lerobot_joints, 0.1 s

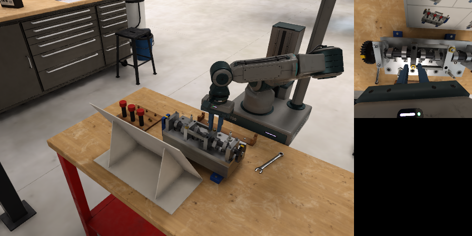R joints -62 57 -97 115 57 82 119, 481 7 171, 0 0 -100, 16 -99 0, 23. Torso joints 502. Base. Camera 1190 402 783, -63 -52 -58, -64 77 0
{"j1.pos": -62.4, "j2.pos": 57.0, "j3.pos": -96.7, "j4.pos": 114.8, "j5.pos": 57.5, "j6.pos": 81.7, "j7.pos": 118.6, "grip.pos": 21, "t1.pos": 502.4, "forward.pos": 0.0, "left.pos": 0.0, "turn_left.pos": 0.0}

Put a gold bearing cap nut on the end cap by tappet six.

{"j1.pos": -62.4, "j2.pos": 55.4, "j3.pos": -98.7, "j4.pos": 112.9, "j5.pos": 55.1, "j6.pos": 83.6, "j7.pos": 119.3, "grip.pos": 21, "t1.pos": 502.5, "forward.pos": 0.0, "left.pos": 0.0, "turn_left.pos": 0.0}
